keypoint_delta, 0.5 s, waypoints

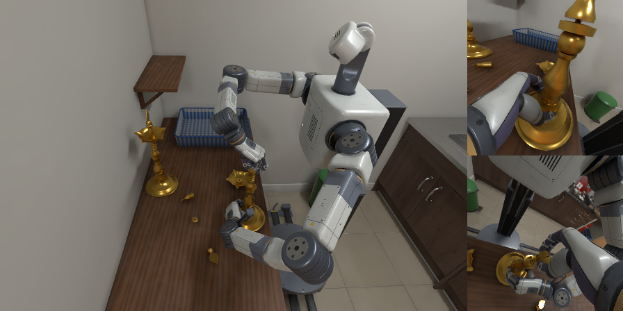R 92 622 670, 0 100 0, 98 0 -21, 24, tips 15 29 124, 24 65 125, 7 70 125, -10 41 57, -21 41 51. L 90 870 666, 60 64 48, 54 11 -83, 40, tips 16 -18 124, 24 -77 125, 6 -70 125, -10 -43 56, -22 -42 51. Base. Camera 1721, 2 64 76, 100 -4 0

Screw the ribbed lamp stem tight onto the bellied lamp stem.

R497500499516500503483501497t502525491i497484494m499484494r500500500l500500500 L497500501493497509509503484t506466490i498518497m499514495r500500500l501501501 B500501500
